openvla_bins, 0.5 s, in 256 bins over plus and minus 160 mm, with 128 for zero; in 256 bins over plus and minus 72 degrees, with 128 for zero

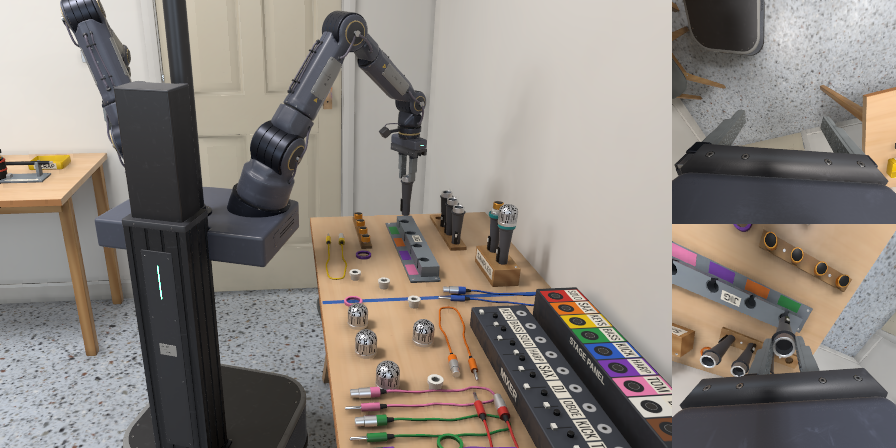R 214 -145 1784, 0 92 38, -56 -31 76, 32. L -681 -314 1919, 0 92 38, -96 -10 24, 110. Base. Camera 734, 0 -92 -38

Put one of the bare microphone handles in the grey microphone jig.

127 141 132 128 130 129 45 128 128 128 128 128 128 255 128 128 128
